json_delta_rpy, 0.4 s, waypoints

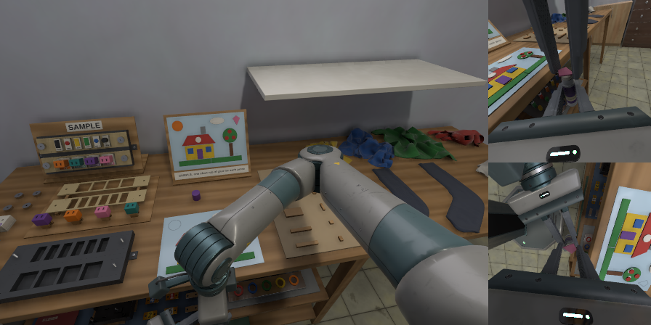R 317 8 838, 3 0 -100, 100 -3 3, 36. L 321 2 775, 42 -80 -42, -88 -47 0, 27. Base. Head -12 39. Camera 138 -16 1406, 76 -16 -63, -21 -98 0

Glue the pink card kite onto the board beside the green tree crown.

{"right": {"position": {"x": 151.7, "y": -60.8, "z": 4.4}, "rotation": {"roll": 0.2, "pitch": 1.5, "yaw": 0.0}, "grip": 0.22}, "left": {"position": {"x": -0.3, "y": 0.0, "z": 0.5}, "rotation": {"roll": 0.0, "pitch": -0.1, "yaw": 0.0}, "grip": 0.00}, "base": {"forward": 0.1, "left": 0.0, "turn_left": 0.0}}
